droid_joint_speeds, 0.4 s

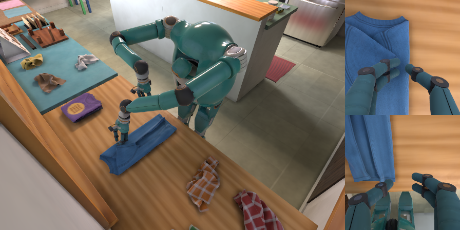R joints 82 45 -72 115 -95 88 -6, 365 -70 923, -1 1 -100, 5 -100 -1, 35, tips 0 -26 146, 12 26 147, -12 26 146. L joints 90 18 -95 57 -105 54 -21, 615 -9 824, 39 -4 -92, 2 -100 6, 9, tips 0 14 145, 12 -13 146, -12 -13 147. Torso joints 486. Base. Camera 820 680 1761, -44 -50 -74, -75 66 0

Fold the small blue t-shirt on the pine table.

[0.00, 0.00, 0.00, 0.00, 0.00, 0.00, 0.00, 0.72, 0.000, 0.000, 0.000, 0.000, 0.000, 0.000, 0.000, 0.000, 0.000, 0.15, 0.34, 0.06, 0.50, 0.12, 0.21, 0.07, 0.89, 0.000, 0.007, 0.000, 0.000, -0.006, 0.001, 0.000, -0.007, 0.001, 0.000, 0.000, 0.000, 0.000]
